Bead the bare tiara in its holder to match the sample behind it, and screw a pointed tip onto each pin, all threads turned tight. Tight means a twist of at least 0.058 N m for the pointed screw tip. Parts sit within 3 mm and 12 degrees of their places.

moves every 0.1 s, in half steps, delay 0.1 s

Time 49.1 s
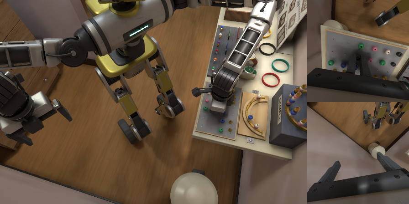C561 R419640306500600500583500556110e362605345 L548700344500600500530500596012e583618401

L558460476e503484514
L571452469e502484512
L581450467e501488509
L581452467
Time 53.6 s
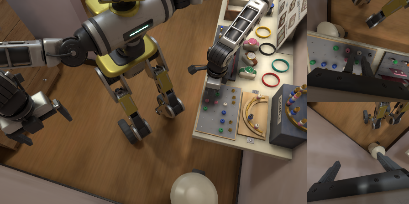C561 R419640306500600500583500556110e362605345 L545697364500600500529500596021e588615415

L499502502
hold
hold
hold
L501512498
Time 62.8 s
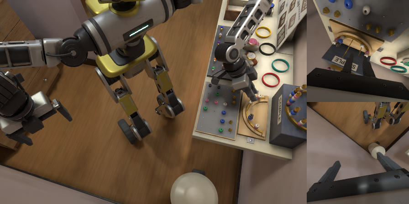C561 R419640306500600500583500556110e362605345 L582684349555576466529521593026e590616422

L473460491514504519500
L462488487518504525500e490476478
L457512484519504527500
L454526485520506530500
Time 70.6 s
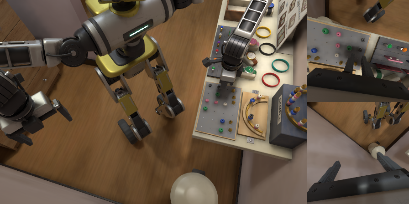C561 R419640306500600500583500556110e362605345 L557695370500600500529500596021e591621430

L494508504
L499502502
hold
hold
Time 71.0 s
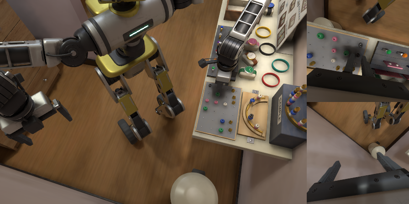C561 R419640306500600500583500556110e362605345 L555698371500600500529500596021e591623430

hold
L500506500
L500512500
L500518500
L500522500
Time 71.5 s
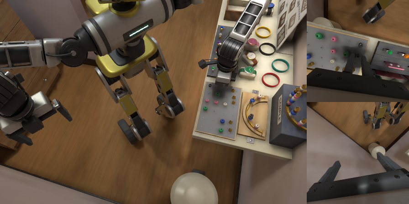C561 R419640306500600500583500556110e362605345 L555700371500600500529500596021e592624430

L500518500
L500512500
hold
hold
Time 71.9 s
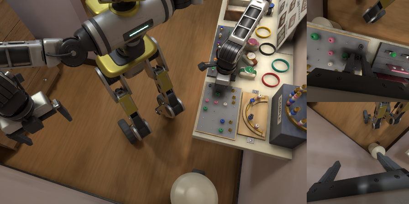C561 R419640306500600500583500556110e362605345 L555703371500600500529500596021e592625429

L501500498500500500489
hold
L500500500
hold
L500500500500500500497
hold
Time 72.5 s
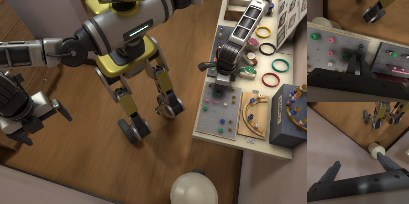C561 R419640306500600500583500556110e362605345 L555703371500600500529500596012e592625429

hold
L500486500
L503472499e498482506
L513464490
L526462478
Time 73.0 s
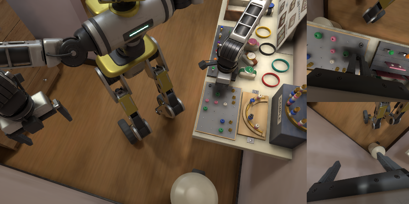C561 R419640306500600500583500556110e362605345 L556699371500600500529500596012e591623430

L547460459
L564456444
L574454437
L575456438
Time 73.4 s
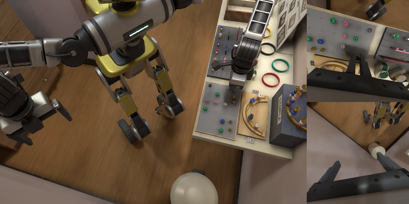C561 R419640306500600500583500556110e362605345 L567690361500600500529500596012e591620428

L569464444e493486465
L556474454e493486469
L537484468
L522492483
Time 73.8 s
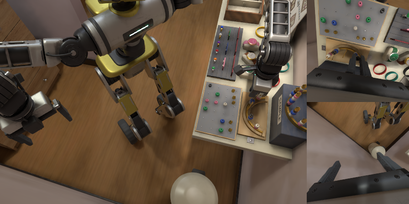C561 R419640305500600500583500556110e362605345 L581683350499600500530500596012e589617420

L509498493
hold
hold
hold
hold
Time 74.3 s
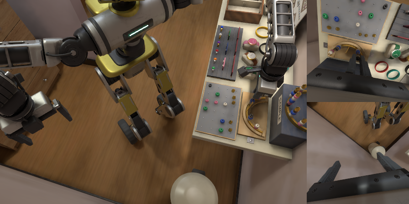C561 R419640306500600500583500556110e362605345 L582682349500600500530500596012e589617420

L500508500
L502516501
L502522501
L500524500
L500522500
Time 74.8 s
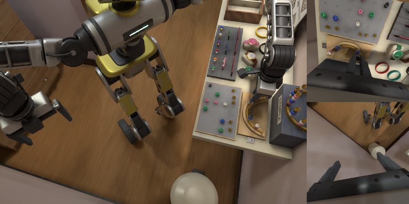C561 R419640306500600500583500556110e362605345 L582686349500600500529500596012e590619419

L500520500
L500516500
L500514500500500500509
L500508500
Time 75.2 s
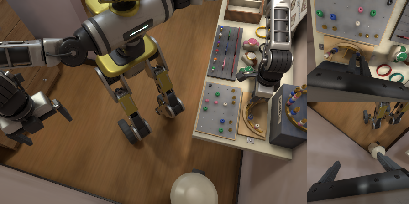C561 R419640306500600500583500556110e362605345 L582689349500600500529500596012e590620419

hold
hold
L500486500
L497472503
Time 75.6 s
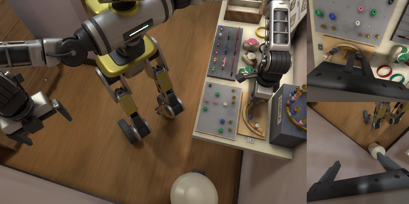C561 R419640306500600500583500556110e362605345 L582691349500600500529500596021e590621419

L485464509
L472464521
L451478534
L434498544e501490529
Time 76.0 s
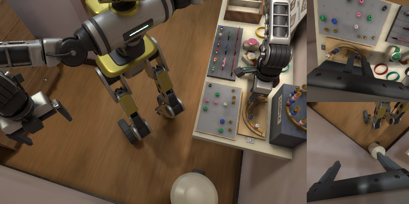C561 R419640305500600500583500556110e362605345 L579684351500600500529500596021e590618422

L424518553e502496527
L418532557e503504523
L419542559
L421546556
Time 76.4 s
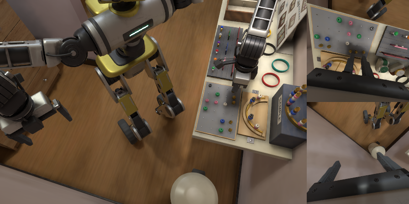C561 R419640306500600500583500556110e362605345 L564686362500600500529500596021e590617427

L433544548
L446538536
L467526523
L481516514
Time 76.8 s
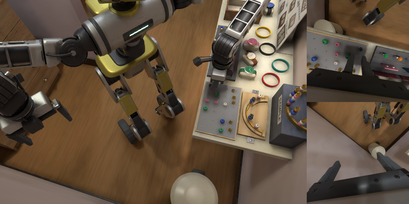C561 R419640306500600500583500556110e362605345 L549696372500600500529500596021e591621427

hold
L497502501
hold
hold
hold
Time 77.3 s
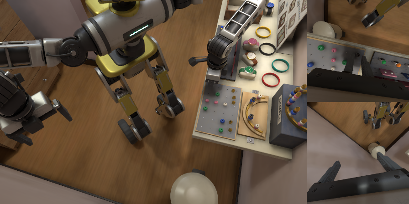C561 R419640306500600500583500556110e362605345 L547698374500600500529500596021e591622427

L500512500
L499522502
L499524502
L500518500e498502490
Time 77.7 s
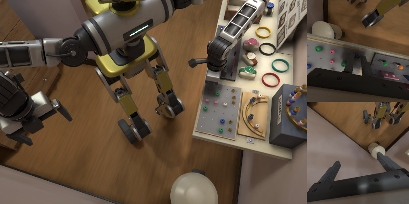C561 R419640306500600500583500556110e362605345 L547701374500600500529500596021e591623426

L501512498
hold
hold
L499500502500500500489
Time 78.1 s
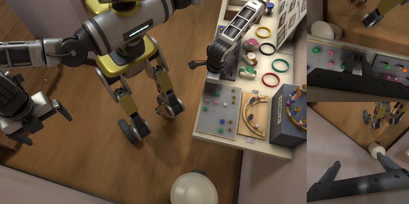C561 R419640306500600500583500556110e362605345 L547703374500600500529500596021e591623425

hold
L500500500
hold
L500500500500500500497
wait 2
L500486500
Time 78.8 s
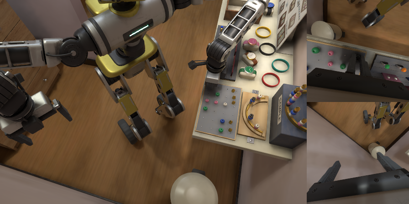C561 R419640306500600500583500556110e362605345 L547703374500600500529500596012e591623425

L503474497
L510470487
L521472476
L539464458
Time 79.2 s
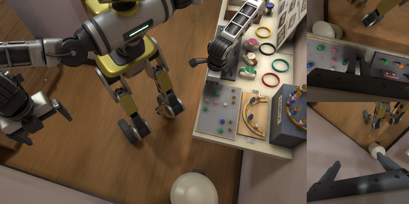C561 R419640306500600500583500556110e362605345 L547698373500600500529500596012e591621426

L555454441
L565450432
L567448428e492478473
L568448424e489474465
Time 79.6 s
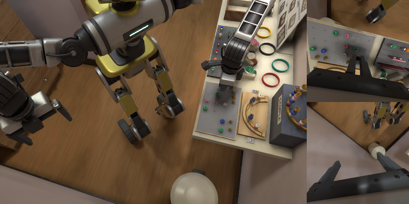C561 R419640306500600500583500556110e362605345 L558689361500600500529500596012e590619424

L567450426
L561456437
L550464447
L534478464
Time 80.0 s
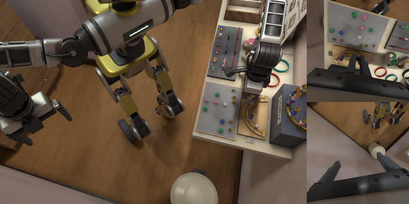C561 R419640305500600500583500556110e362605345 L572679346499600500530500596012e588615416

L519488480
L508496490
hold
L500500500
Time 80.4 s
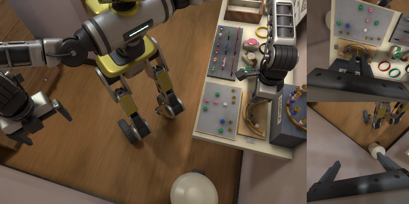C561 R419640306500600500583500556110e362605345 L577675341500600500530500596012e587614412

hold
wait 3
L502510501
L502522501
L500526500
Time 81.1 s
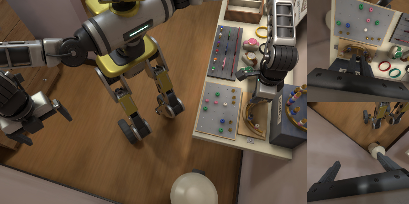C561 R419640306500600500583500556110e362605345 L577676341500600500529500596012e587614412

L500524500
L500526500
L500532500
L500544500
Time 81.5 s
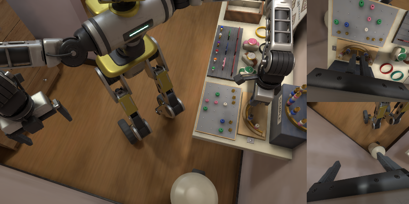C561 R419640306500600500583500556110e362605345 L577682341500600500529500596012e587617412

L500552500
L500556500
L500552500e500514494
L500538500
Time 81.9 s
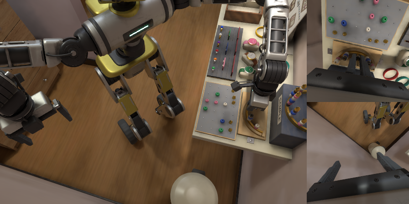C561 R419640306500600500583500556110e362605345 L577692341500600500529500596012e588621410

L500524500500500500509
hold
hold
hold
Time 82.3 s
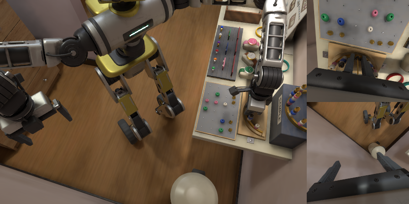C561 R419640306500600500583500556110e362605345 L577698341500600500529500596021e588623409

L500500500
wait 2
L496490500
L490480504
L466476514
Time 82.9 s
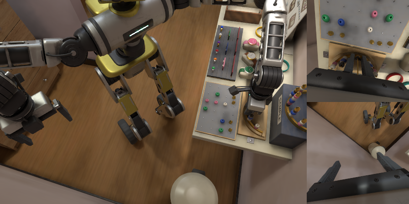C561 R419640305500600500583500556110e362605345 L576696341500600500530500596021e588622410

L442482526
L418490535
L407498542
L412510539500500500500
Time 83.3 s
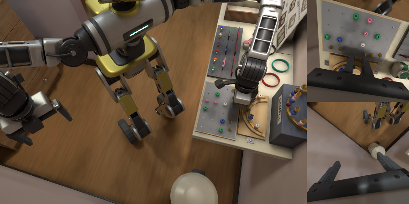C561 R419640306500600500583500556110e362605345 L563693347500600500529500596021e588620412

L429518531
L456520518e498498490
L479518509
hold
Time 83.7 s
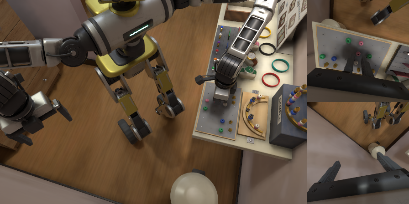C561 R419640306500600500583500556110e362605345 L550697353500600500529500596021e587620411

hold
L500500500
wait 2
L500512500
L500522500
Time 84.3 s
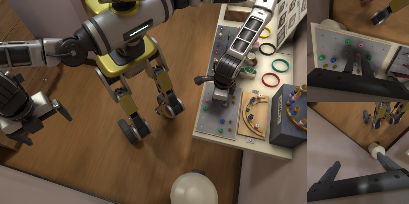C561 R419640306500600500583500556110e362605345 L550698353500600500529500596021e587620410

L500524500
L500520500
hold
L500504500
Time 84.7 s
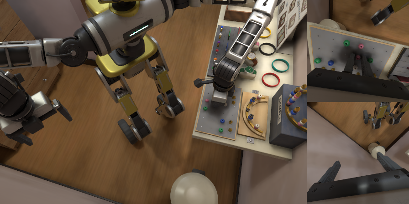C561 R419640306500600500583500556110e362605345 L550702353500600500529500596021e587622409

hold
L500500500500500500491
hold
hold
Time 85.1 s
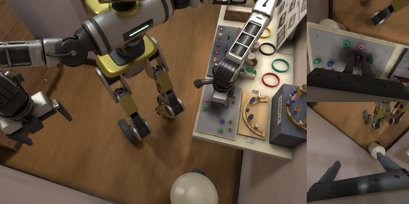C561 R419640306500600500583500556110e362605345 L550703353500600500529500596014e587622409

L500500500500500500497
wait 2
L500486500
L503474499
L513468495
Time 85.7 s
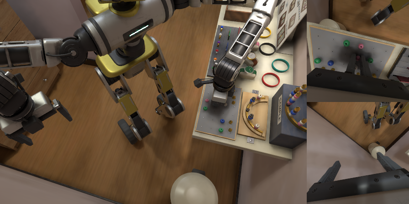C561 R419640305500600500583500556110e362605345 L550701353500600500529500596014e587622409

L526466489
L548454479
L564442470
L575434466
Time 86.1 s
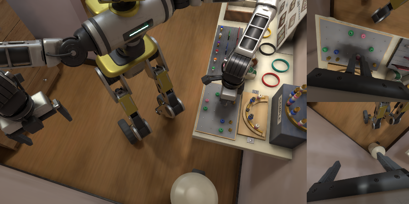C561 R419640306500600500583500556110e362605345 L557692350500600500529500596014e588619412

L578436468
L573442470e494480498
L558454474e493482495
L537470483
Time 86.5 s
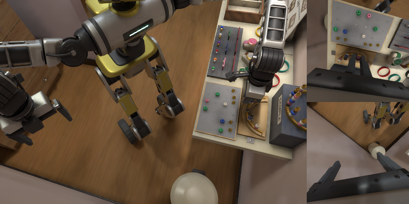C561 R419640306500600500583500556110e362605345 L573679343500600500529500596014e587615413

L522484490
L510492496
hold
L500500500
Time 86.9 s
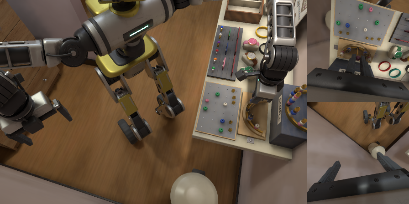C561 R419640306500600500583500556110e362605345 L577676341500600500530500596014e587614412

hold
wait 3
L500510500
L501518498
L503522499
